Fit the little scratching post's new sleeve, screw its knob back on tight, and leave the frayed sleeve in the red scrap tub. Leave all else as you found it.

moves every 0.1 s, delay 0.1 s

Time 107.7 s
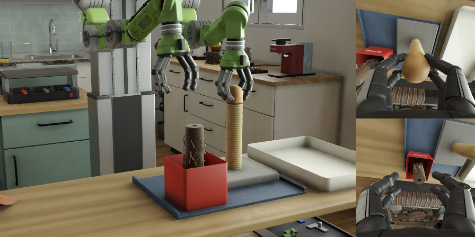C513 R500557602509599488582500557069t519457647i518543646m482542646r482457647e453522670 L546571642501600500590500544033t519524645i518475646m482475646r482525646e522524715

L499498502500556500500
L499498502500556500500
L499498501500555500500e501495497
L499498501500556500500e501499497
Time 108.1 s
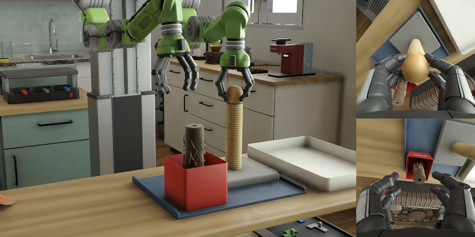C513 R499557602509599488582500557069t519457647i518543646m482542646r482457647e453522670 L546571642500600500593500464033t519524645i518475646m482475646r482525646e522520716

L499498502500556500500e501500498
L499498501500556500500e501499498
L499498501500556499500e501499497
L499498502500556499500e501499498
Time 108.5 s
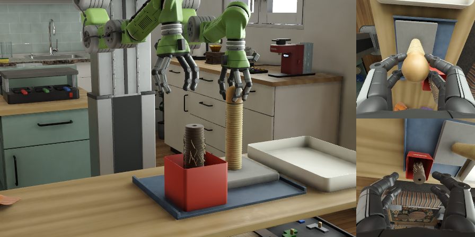C513 R500557602509599488582500557069t519457647i518543646m482542646r482457647e453522670 L546571642500600500537500407033t519524645i518475646m482475646r482525646e522520716

L499498502500556500500e501499497
L499498501500556500500e501499497
L499498502500556500500e501499498
L499498502500556499500e501499498
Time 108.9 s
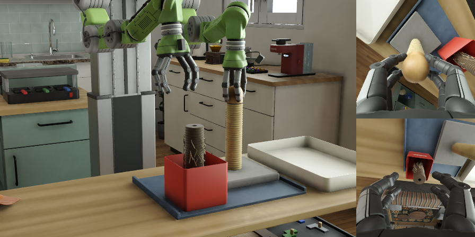C513 R500557602509599488582500557069t519457647i518543646m482542646r482457647e453522670 L546571642500600500456500410033t519524645i518475646m482475646r482525646e522520716

L499498501500556499500e501499498
L499498502500556500500e501499497
L499498502500552500500e501500497
L499498501500533500500
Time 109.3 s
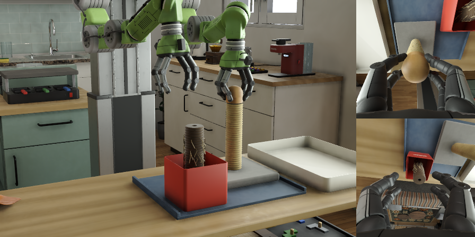C513 R499557602509599488582500557069t519457647i518543646m482542646r482457647e453522670 L546571642500600500404500471033t519524645i518475646m482475646r482525646e522520716

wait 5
L499497501
hold
hold
Lt499484495i501524492m501525491r501475491
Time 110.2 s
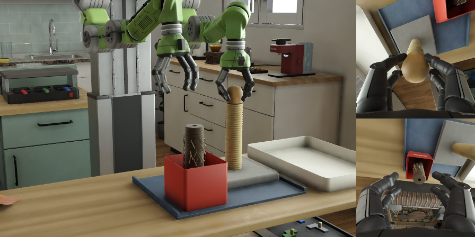C513 R500557602509599488582500557069t519457647i518543646m482542646r482457647e453522670 L546571642500600500401500490033t519524645i518475646m482475646r482525646e522520715

Lt501500500i500501500m500501500r500499500
L498497501500499500500t500501500i500499500m500499500r500501500
L499497501500497500500t500501500i500499500m500499500r500501500
L499498501500492500500t500502500i500499500m500500499r500501500
L499499501500484500500t500502500m500499500r500502500
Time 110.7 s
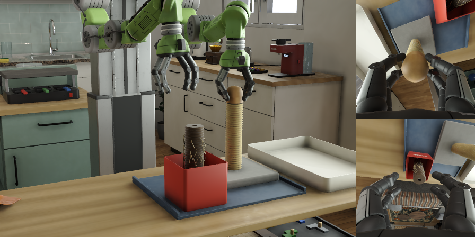C513 R499557602509599488582500557069t519457647i518543646m482542646r482457647e453522670 L545570642500600500401500487039t519527646i518472647m482472647r482527647e522520715

L499499502500468500500t499506500i500495500m500495500r500507500
L499499502500453500500i500494499m500495499r500507499
L499500502500445499500i500494500m500496500r500505500
L499500501500444499500t500501501i500497500m500499500r500501500
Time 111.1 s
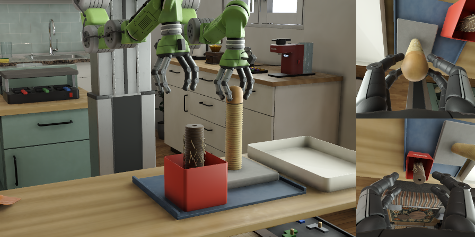C513 R499557602509599488582500557069t519457647i518543646m482542646r482457647e453522670 L545570642500600500422500438049t519532646i518468646m482467646r482533646e523522715

L500500501500444500500i500500501
L500499501499444500500i500501500
L500499502500443500500
L499500502500444500500
